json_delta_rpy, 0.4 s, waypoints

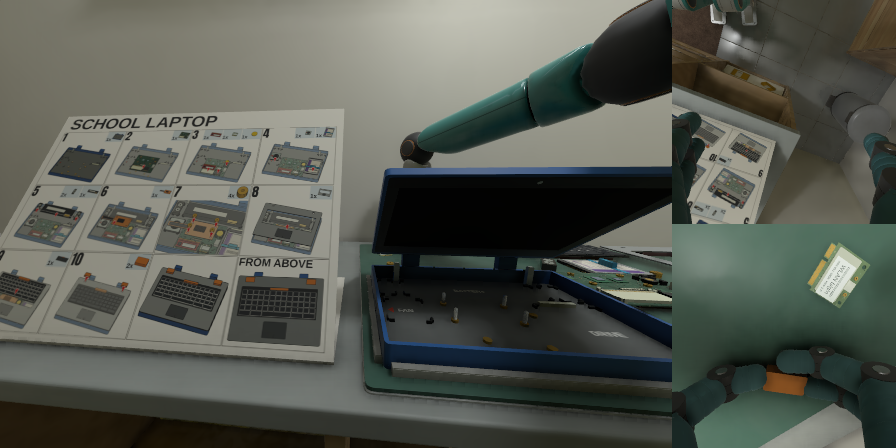R 641 -328 5, 0 -1 -100, 83 55 0, 15, tips 0 -20 129, 12 3 128, -12 21 130. L 366 343 242, 0 0 -100, 1 100 0, 126, tips 0 75 145, 12 -74 147, -12 -74 147. Base. Camera 188 -23 166, 95 -25 -18, -25 -97 0

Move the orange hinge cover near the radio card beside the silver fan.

{"right": {"position": {"x": -20.9, "y": -20.8, "z": 36.8}, "rotation": {"roll": -0.4, "pitch": 0.2, "yaw": 0.3}, "grip": 0.01, "thumb": {"thumb_x": 0.0, "thumb_y": 5.6, "thumb_z": -2.8}, "index": {"index_x": 0.0, "index_y": -0.3, "index_z": -0.2}, "middle": {"middle_x": 0.0, "middle_y": -7.6, "middle_z": -2.4}}, "left": {"position": {"x": 0.0, "y": -0.4, "z": 0.0}}, "base": {"forward": 0.0, "left": -0.2, "turn_left": 0.0}}
